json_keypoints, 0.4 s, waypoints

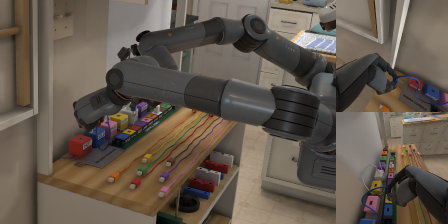R 605 50 122, 63 -9 -77, -34 -92 -18, 2, tips 15 33 123, 24 58 125, 6 45 63, -14 43 56. L 635 306 148, 26 -58 -77, -76 -61 21, 1, tips 11 -32 123, 24 -55 125, 6 -45 63, -14 -43 56. Base. Camera 162 1356 607, 24 -91 -34, -95 -28 8
{"right": {"points": [529.3, 60.1, 214.2, 608.6, 59.8, 123.4, 601.1, 39.7, 119.6], "thumb": [15.0, 33.2, 122.6], "index": [24.5, 57.8, 124.7], "middle": [5.6, 45.1, 63.3], "ring": [-13.5, 42.6, 56.2]}, "left": {"points": [603.5, 376.3, 240.6, 626.5, 299.8, 150.4, 642.7, 312.8, 146.1], "thumb": [11.5, -32.4, 122.9], "index": [24.2, -55.2, 125.1], "middle": [5.6, -45.1, 63.3], "ring": [-13.6, -43.1, 56.0]}, "base": [0.0, 0.0, 0.000]}

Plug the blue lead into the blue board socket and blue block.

{"right": {"points": [525.6, 92.9, 167.9, 606.0, 93.3, 78.3, 599.2, 74.9, 74.3], "thumb": [21.0, 50.2, 117.6], "index": [22.5, 38.8, 116.7], "middle": [5.6, 44.9, 63.9], "ring": [-13.4, 42.7, 56.1]}, "left": {"points": [601.9, 379.8, 235.8, 625.4, 302.8, 146.2, 640.7, 315.0, 141.9], "thumb": [19.0, -53.8, 115.6], "index": [22.2, -33.5, 114.3], "middle": [5.6, -45.2, 63.3], "ring": [-13.4, -43.2, 56.0]}}
